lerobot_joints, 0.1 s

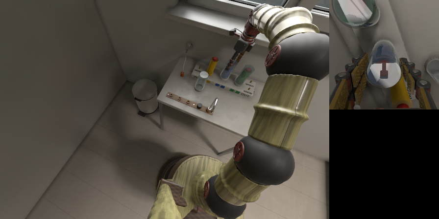R joints -1 27 20 66 0 67 118, 725 13 880, 0 0 -100, -89 46 0, 56. Torso joints 35. Base. Camera 36 211 1504, 41 13 -90, 31 -95 0
{"j1.pos": -1.0, "j2.pos": 27.4, "j3.pos": 19.5, "j4.pos": 66.3, "j5.pos": -0.1, "j6.pos": 66.6, "j7.pos": 118.2, "grip.pos": 43, "t1.pos": 34.5, "forward.pos": 0.0, "left.pos": 0.0, "turn_left.pos": 0.0}

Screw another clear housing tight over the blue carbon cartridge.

{"j1.pos": -1.0, "j2.pos": 27.5, "j3.pos": 19.5, "j4.pos": 66.2, "j5.pos": -0.1, "j6.pos": 66.7, "j7.pos": 118.0, "grip.pos": 51, "t1.pos": 34.5, "forward.pos": 0.0, "left.pos": 0.0, "turn_left.pos": 0.0}
